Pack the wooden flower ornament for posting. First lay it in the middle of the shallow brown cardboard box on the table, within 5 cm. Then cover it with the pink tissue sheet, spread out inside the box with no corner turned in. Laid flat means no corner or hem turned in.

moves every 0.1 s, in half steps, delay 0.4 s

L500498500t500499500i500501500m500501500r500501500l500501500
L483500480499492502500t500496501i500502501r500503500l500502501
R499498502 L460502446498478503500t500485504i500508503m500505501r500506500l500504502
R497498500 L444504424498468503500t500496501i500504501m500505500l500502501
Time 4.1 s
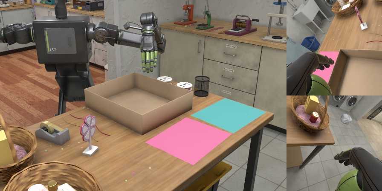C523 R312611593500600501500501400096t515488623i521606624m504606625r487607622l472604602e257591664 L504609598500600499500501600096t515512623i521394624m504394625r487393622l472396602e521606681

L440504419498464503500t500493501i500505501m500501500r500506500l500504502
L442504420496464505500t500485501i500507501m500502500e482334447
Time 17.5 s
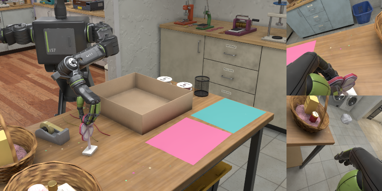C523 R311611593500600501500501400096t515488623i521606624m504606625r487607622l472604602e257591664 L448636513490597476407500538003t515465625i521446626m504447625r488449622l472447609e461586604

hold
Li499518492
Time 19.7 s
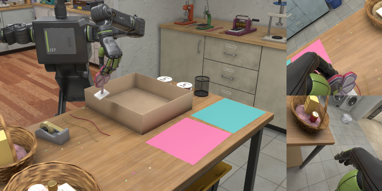C523 R311611593500600501500501400096t515488623i521606624m504606625r487607622l472604602e257590664 L464597546469594513433469567000t516462624i522446626m505448624r487451622l473450609e494569622

L538506577522528514500
L538506577519528514500
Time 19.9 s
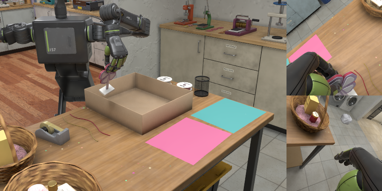C523 R311611593500600501500501400096t515488623i521606624m504606625r487607622l472604602e257590664 L467597553467592520439463570000t516462624i522446626m505448624r487451622l473450609e500571627

L538510577519528514500
L535514578521526513500
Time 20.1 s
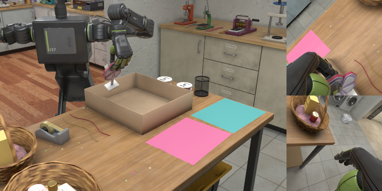C523 R311611593500600501500501400096t515488623i521606624m504606625r487607622l472604602e257590664 L472598564466588532451454574000t516462624i522446626m505448624r487451622l473450609e504573632

L533524576519524511500t499474488r501505497e525512543
L534534575517522510500
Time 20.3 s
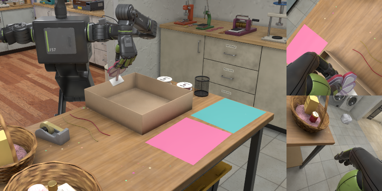C523 R311611593500600501500501400096t515488623i521606624m504606625r487607622l472604602e257590664 L475599570465585541459447575000t516462624i522446626m505448624r487451622l473450609e508575636

L534546575515520511500
L533558574513518509500
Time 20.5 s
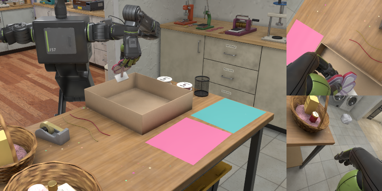C523 R311611593500600501500501400096t515488623i521606624m504606625r487607622l472604602e257590664 L481600581466578552473439574000t516462624i522446626m505448624r487451622l473450609e511577640

L531564572512518507500
L529560566512516507500
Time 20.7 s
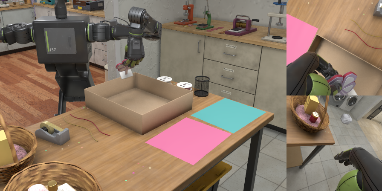C523 R311611593500600501500501400096t515488623i521606624m504606625r487607622l472604602e257591664 L484602589468573560482433572000t516462624i522446626m505448624r487451622l473450609e514578645

L516536542506510505500
L505510516
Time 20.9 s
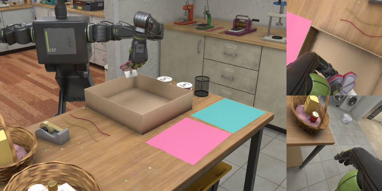C523 R311611593500600501500501400096t515488623i521606624m504606625r487607622l472604602e257591664 L488607598470569567490429569000t516462624i522446626m505448624r487451622l473450609e517581651

L499498502500500500500
hold
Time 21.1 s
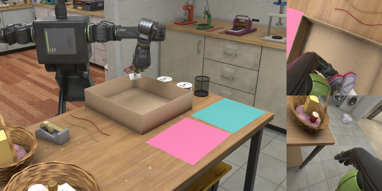C523 R312611593500600501500501400096t515488623i521606624m504606625r487607622l472604602e257591664 L491613603472566570495426567000t516462624i522446626m505448624r487451622l473450609e520584658

L500502500i497519491
L499528502
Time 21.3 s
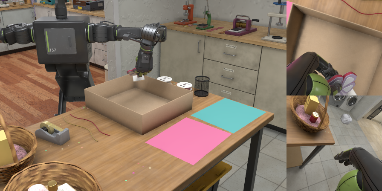C523 R312611593500600501500501400096t515488623i521606624m504606625r487607622l472604602e257591664 L494619611475562574501423564000t516462624i522446626m505448624r487451622l473450609e521586662

L499556502
L499568502
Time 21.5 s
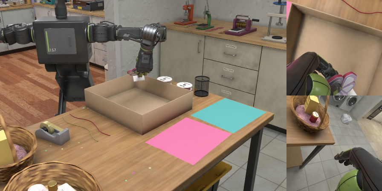C523 R312611593500600501500501400096t515488623i521606624m504606625r487607622l472604602e257591664 L494619611475562574501423564000t516462624i522446626m505448624r487451622l473450609e521586662

L499568502500500500500
L499558502
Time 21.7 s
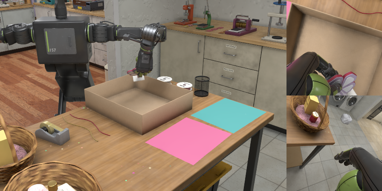C523 R311611593500600501500501400096t515488623i521606624m504606625r487607622l472604602e257591664 L494620611475562574501423564000t516463624i522447626m505448624r487451622l473450609e521586662

L499546502
L499536502
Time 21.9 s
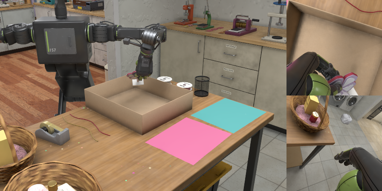C523 R312611593500600501500501400096t515488623i521606624m504606625r487607622l472604602e257591664 L494626611475562575501423564000t516463624i524448626m505448624r487451622l473450609e521587663

L499530502t499479492i496514494m500502499r501505498
L499528492498498496500t499493498i498504499m500501500r501502499
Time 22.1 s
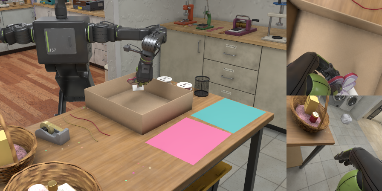C523 R312611593500600501500501400096t515488623i521606624m504606625r487607622l472604602e257591664 L494633611475562575501423564000t516463624i524448626m505448624r487450622l473450609e522588664

L496530482497496490500t500501500i500499500m500499500r500499500l500499500
L497530478497496488500t500503500i500497500m500497500r500497500l500496500
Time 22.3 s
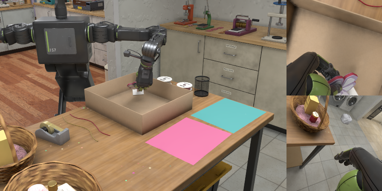C523 R312611593500600501500501400096t515488623i521606624m504606625r487607622l472604602e257591664 L494639611475562575501423564000t516463624i524448626m505448624r487450622l473450609e522589664

L497532478495496489500t500500499i501500500m500500499r500500499l500499500e495500479
L497530483497496490500t500501500i500499500m500498500r500498500l500498500
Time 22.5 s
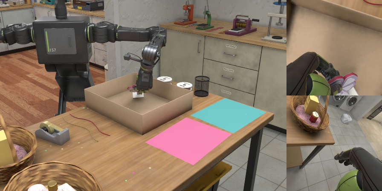C523 R312611593500600501500501400096t515488623i521606624m504606625r487607622l472604602e257591664 L494641611475562575501423564000t516463624i524448626m505448624r487450622l473450609e522589664

L497528490497496490500t500505499i501493499m500494500r500492500l500494500
L498530493497498490500t499511500i499485499m500488501r500488500l500483500
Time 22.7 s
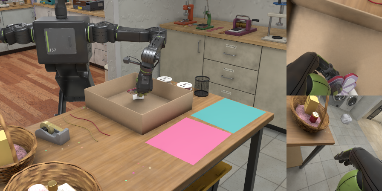C523 R312611593500600501500501400096t515488623i521606624m504606625r487607622l472604602e257591664 L494646609476563574497424564002t516465624i524447626m505448625r487450622l473450609e521590662

L496530495497498490500t499506500i498490499m499493501l500489500
L496530495497496490500t499506500i497490500m499490501r501491500l500490500
